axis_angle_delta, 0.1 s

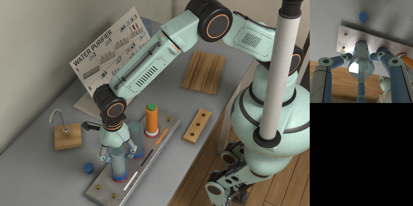R 316 499 169, 0 0 -100, -24 -97 0, 51, tips 0 -34 146, 29 17 146, -30 16 146. Base. Camera -135 1033 1189, 33 -57 -75, -87 -50 0

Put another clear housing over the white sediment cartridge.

position: 0.1 -0.2 -0.3; rotation: -0.56 0.15 0.82 1.2; gripper: 5.4; thumb: 0.0 -0.2 0.0; index: 0.2 0.1 0.0; middle: -0.2 0.1 0.0
base: 0.0 0.0 0.0
